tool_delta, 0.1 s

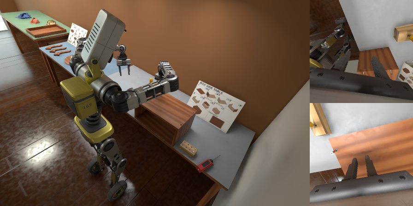R 119 760 1034, -1 100 1, 76 1 -64, 23. L -187 747 1189, 13 94 -32, 93 0 36, 60. Base. Camera 1780, 6 66 75, 100 -9 0

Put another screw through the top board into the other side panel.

R483552495500499499500 L500500500 B500500500
